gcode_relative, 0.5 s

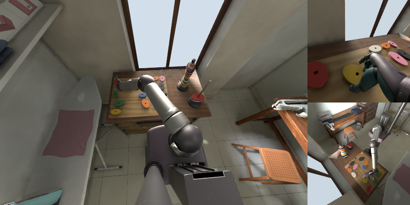R 683 370 842, 31 29 -91, 68 -73 0, 54, tips 15 -1 124, 15 93 125, 6 44 74, -10 40 66, -21 39 60. Base. Camera 7 151 1713, 46 -3 -89, -7 -100 0

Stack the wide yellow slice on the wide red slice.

G91 G1 X0.1 Y-0.2 Z-11.8 A0.0 B0.0 C0.0 S31.3
M100 (thumb) 0.4 10.1 0.0
M100 (index) 0.6 -9.4 0.0
M100 (middle) 0.0 0.0 -1.1
